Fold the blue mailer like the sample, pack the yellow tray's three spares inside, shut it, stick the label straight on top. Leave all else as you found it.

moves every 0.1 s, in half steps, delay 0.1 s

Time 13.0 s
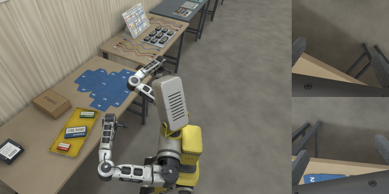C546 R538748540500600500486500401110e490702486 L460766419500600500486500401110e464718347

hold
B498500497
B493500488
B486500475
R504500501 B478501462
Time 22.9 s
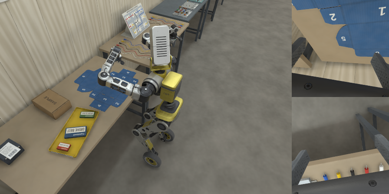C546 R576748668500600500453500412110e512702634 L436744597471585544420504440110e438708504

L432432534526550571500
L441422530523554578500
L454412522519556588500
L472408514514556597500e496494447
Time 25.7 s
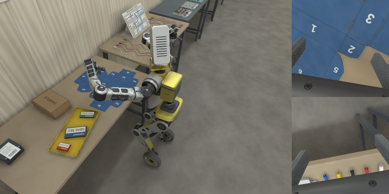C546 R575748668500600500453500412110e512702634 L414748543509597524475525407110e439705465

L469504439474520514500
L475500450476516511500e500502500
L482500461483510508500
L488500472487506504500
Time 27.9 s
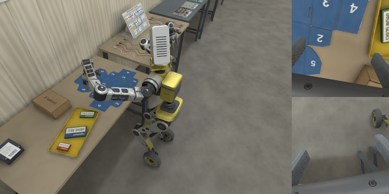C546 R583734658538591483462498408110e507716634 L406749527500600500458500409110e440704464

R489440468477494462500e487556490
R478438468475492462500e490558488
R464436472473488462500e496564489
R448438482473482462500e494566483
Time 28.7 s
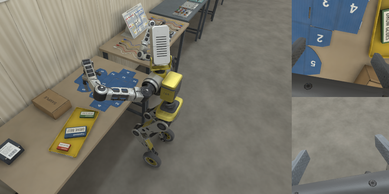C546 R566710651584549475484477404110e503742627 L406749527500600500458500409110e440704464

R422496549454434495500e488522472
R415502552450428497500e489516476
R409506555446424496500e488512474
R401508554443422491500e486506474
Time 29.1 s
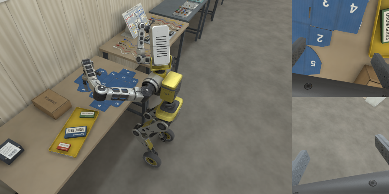C546 R548708660591541504527446420110e501748621 L406749527500600500458500409110e440704464

R393510551441418487500e486504472
R384514545440414481500e486504472
R373516536441412475500e486502472
R365516524440412469500e486500472
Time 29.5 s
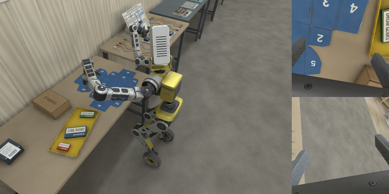C546 R525710671582542540553418478110e498748615 L406749527500600500458500409110e440704464

R361516512443410461500e486498472
R359514497448410454500e488500472
R359512483454414445500e490500474 L500500500
R367504470462420432500e493500481
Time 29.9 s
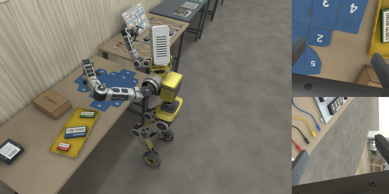C546 R495714674557545569519411542110e495748609 L406749527500600500458500409110e440704464

R387488459477432422500e497502491
R426464457500460419500e505504507
R471438461527494427500e512504526
R508420461551522441500e520506541
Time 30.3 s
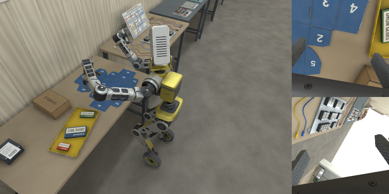C546 R471711666543530585449430550110e494749607 L406749527500600500458500409110e440704464

R526412449570538454500e525508548
R526414431585544462500e530506555
R519426410596544468500e538504560
R512444391603542473500e543502561
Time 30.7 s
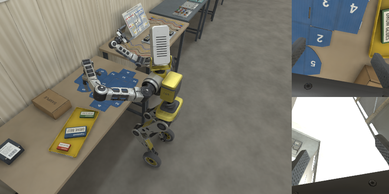C546 R474694654563470571433434532110e499750617 L406749527500600500458500409110e440704464

R506462378606534477500e540496558
R501480371604528481500
R498496366599524486500
R496510366594522492500
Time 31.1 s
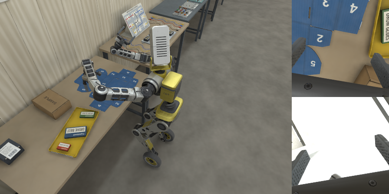C546 R476685629565425511425434499110e508749629 L406749527500600500458500409110e440704464

R493524368588522495500
R493536374583524500500
R491548381578524508500
R488560393573524513500
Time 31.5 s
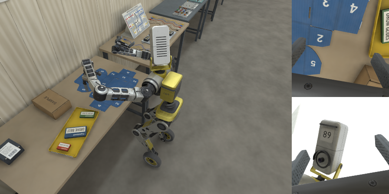C546 R474690601558434452419448473110e511744635 L406749527500600500458500409110e440704464

R484570407568526520500
R479578422565524526500e497454506
R477582438562522529500e497448506
R474586456560518531500e496454501
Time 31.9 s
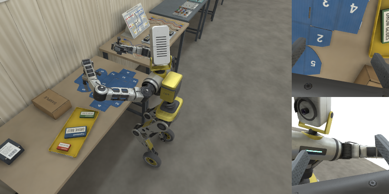C546 R470705580552476418420454462110e511735637 L406749527500600500458500409110e440704464

R470588473558514533500e498454500
R467588489556512535500e498456500
R467582505553510536500e500460500
R466576521553506536500e498460498
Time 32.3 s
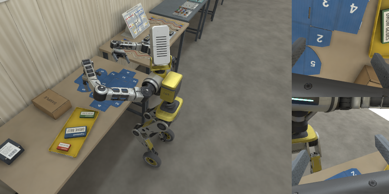C546 R464725574542525413426454451110e510725637 L406749527500600500458500409110e440704464

R465570533552502534500e499462496
R464560541548500531500e495464493
R465552547546498529500e499466494
R468542554547496527500e501466494
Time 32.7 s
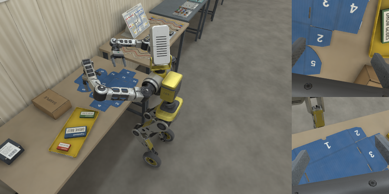C546 R456740580529565429437458435110e510717636 L406749527500600500458500409110e440704464

R469534558545494525500e503470494
R471526558541494522500e503472494
R473518559538494520500e503472494
R475510557536494517500
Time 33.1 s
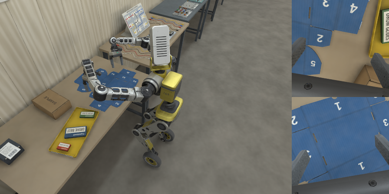C546 R450748593517588456446470421110e510711635 L406749527500600500458500409110e440704464

R478506555532494515500
R480502552530494515500
R483498546527494512500
R486496542523494509500
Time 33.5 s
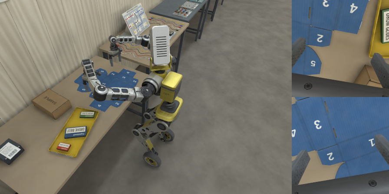C546 R445749605507598479453485413110e510706634 L406749527500600500458500409110e440704464

R488496537519496507500
R492494529517496507500
R493494523514496504500
R495496518510498503500
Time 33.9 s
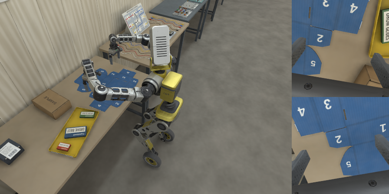C546 R442748613501600495457496410110e511703633 L406749527500600500458500409110e440704464

R497498510506500501500
R499498504504500501500
hold
R500500500
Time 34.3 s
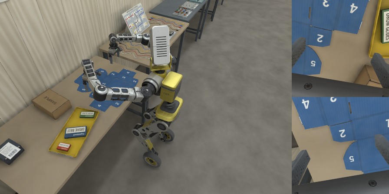C546 R441747615500600500458500409110e511702633 L406749527500600500458500409110e440704464

hold
hold
R502528512501500504500 L493528503501500504500
R503572533504500511482 L480570509505500509482
R503602547506500515500 L474598514506500513500
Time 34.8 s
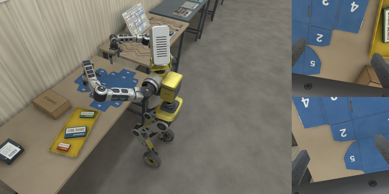C546 R442752617498600501458500409109e511703634 L405753527498600501458500409110e439705463

R503610549506500515460 L472604514508500515460
R505608547506500515460e535542536 L472602512508500517460
R505606547506500515460 L472602514508500515460
R505578535504500511460 L480576511506500511460
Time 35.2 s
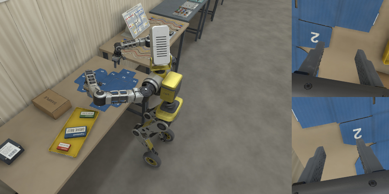C546 R443775628486599506458500409038e518713643 L399775530486599506458500409038e438714462

R502536516503500505477 L491534505503500507476
R500504502502500502500
hold
hold
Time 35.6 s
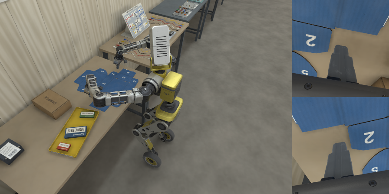C546 R443783631483598508458500409000e521718645 L397783531482598508458500409000e437718462

R498522500497500493500 L500522502497500493500
R496556499492500483500 L497556506492500483500
R494566497492500483500 L495566505492502483500
R496546497495500491500 L498548502495502491500
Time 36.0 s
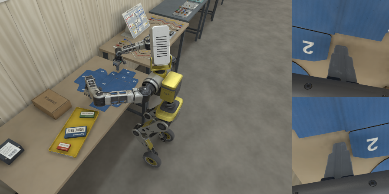C546 R442790631491599504458500409000e518721643 L397790532490599505458500409000e436720466

R500520500 L502522498
R502512500
hold
hold
R499508494 L503508505
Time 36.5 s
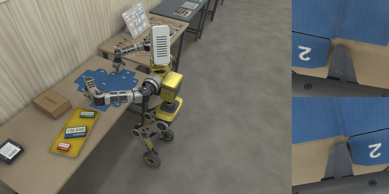C546 R442793631492600503458499409000e516724642 L396793532491600504458500409000e435723469

R496506489 L506506511
R492504483 L510504518
R491504478 L513504522
R494504485
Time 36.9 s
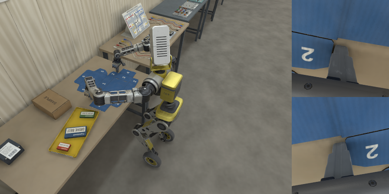C546 R441793629493600504458501409000e515724641 L397793534492600503458499409000e435723470

R496504489 L505504509502500498500
R496498489 L505498509
R496492489 L504492511
R496484489495498503500 L506484511504502499500
R494478487493498505500 L506478511509502497500
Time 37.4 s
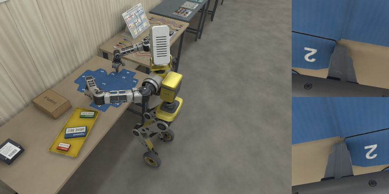C546 R441793629493600504458501409000e514723641 L397793534492600502458499409000e435722471

R494474485489498506500 L506474513511502496500
R492472483487498506500 L506472515513502494500e504488488
R492472483487498506500 L510472518513502494500
R491474480489498506500 L509474520513502496500
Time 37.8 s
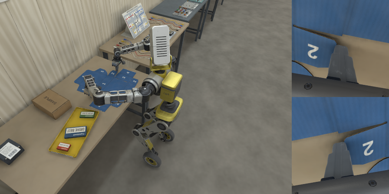C546 R441789628491600500458496409000e516722642 L397789535494600506458503409000e435721469

R492484483 L508484515
hold
R497502491 L505500509502500498500
hold
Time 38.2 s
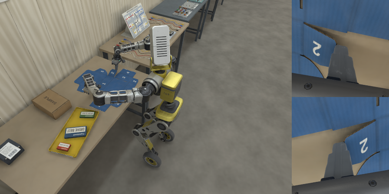C546 R440784627488599495459491409000e517721642 L398784536496599512457509410000e436720468

R499504496 L503504505
R506516511497498504500 L494516487504502501500
R514528526499500506500 L488528472505502505500
R511536522501500506500 L489536478
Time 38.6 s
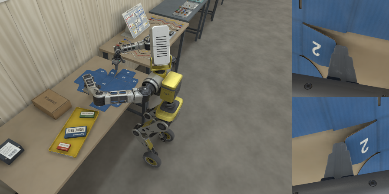C546 R441786627487599495459490409000e518722643 L398786535496599513457510410000e436720466

R501536504 L499536496
R496526489 L504524511
R492508485 L508508517
R492488485499500504500 L508488515504500503500
